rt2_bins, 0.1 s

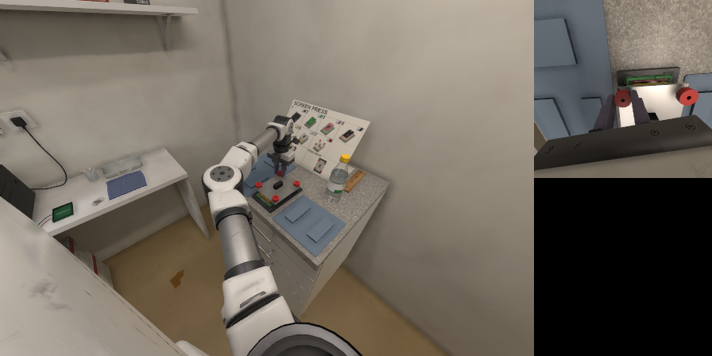R 835 283 60, 0 0 -100, -19 -98 0, 27. Base. Camera 245 39 557, 68 36 -64, 46 -89 0

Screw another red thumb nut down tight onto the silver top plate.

0 128 128 128 128 128 88 217 128 128 128
